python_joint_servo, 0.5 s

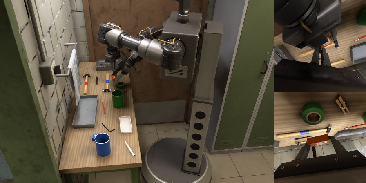R joints 54 29 -80 125 -54 -67 118, 481 -60 85, 64 36 -68, -49 87 0, 69. L joints 97 -13 -106 75 -74 11 163, 495 -78 136, 0 0 -100, 27 96 0, 8. Torso joints 756. Base. Camera -58 1333 971, 22 -80 -56, -97 -26 -1
right.servo_j([0.950, 0.513, -1.392, 2.184, -0.946, -1.170, 2.063])
right.gripper.move(0.069)
left.servo_j([1.690, -0.228, -1.854, 1.305, -1.296, 0.190, 2.846])
left.gripper.move(0.008)
torso.move(0.756)
base.move(0.000, 0.000, 0.000)

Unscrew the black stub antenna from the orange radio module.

right.servo_j([0.950, 0.513, -1.392, 2.185, -0.946, -1.171, 2.063])
right.gripper.move(0.059)
left.servo_j([1.704, -0.231, -1.882, 1.312, -1.267, 0.211, 2.656])
left.gripper.move(0.017)
